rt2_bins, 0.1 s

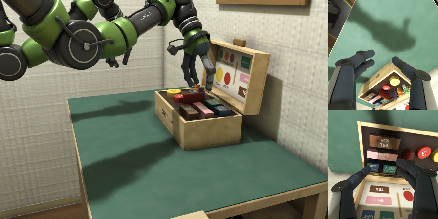R 652 -33 172, 17 0 -99, -16 99 -3, 57, tips 0 -37 146, 12 36 147, -12 38 147. L 476 260 191, 0 0 -100, 82 58 0, 36, tips 0 27 145, 12 -26 146, -12 -26 146. Base. Camera 268 -795 397, 32 89 -34, 94 -34 0

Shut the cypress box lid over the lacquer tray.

0 128 129 134 127 129 135 158 128 131 128 128 125 128 128 130 128 128 128 128 128 128 128 181 128 128 128 128 128 128 128 128 128 128 128 128
